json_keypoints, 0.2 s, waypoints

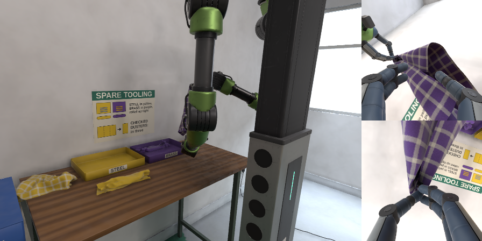R 462 -119 1285, 96 0 -28, -11 93 -36, 0, tips 0 -7 145, 12 3 147, -12 3 146. L 423 -104 1082, 49 -58 64, 41 -49 -77, 52, tips 0 35 145, 12 -34 147, -12 -34 147. Base. Camera -430 777 1344, 73 -66 -21, -66 -75 4
{"right": {"points": [347.0, -119.8, 1318.3, 463.4, -128.8, 1288.6, 461.3, -110.2, 1281.5], "thumb": [0.0, -6.9, 144.9], "index": [11.5, 2.6, 146.6], "middle": [-11.5, 2.7, 146.5]}, "left": {"points": [364.1, -33.7, 1004.6, 438.2, -121.5, 1054.4, 408.8, -86.1, 1109.2], "thumb": [0.0, 34.8, 145.3], "index": [11.5, -33.8, 146.7], "middle": [-11.5, -34.0, 146.7]}, "base": [0.0, 0.0, 0.000]}

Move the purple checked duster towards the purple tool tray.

{"right": {"points": [347.0, -119.9, 1318.9, 463.3, -129.0, 1288.8, 461.0, -109.6, 1281.4], "thumb": [0.0, 18.2, 129.9], "index": [11.5, -17.0, 135.2], "middle": [-11.5, -17.3, 135.3]}, "left": {"points": [365.7, -35.0, 1006.6, 439.7, -122.8, 1056.5, 410.3, -87.5, 1111.1], "thumb": [0.0, 34.1, 145.1], "index": [11.5, -34.0, 146.5], "middle": [-11.5, -34.1, 146.4]}, "base": [-0.2, 0.0, 0.000]}
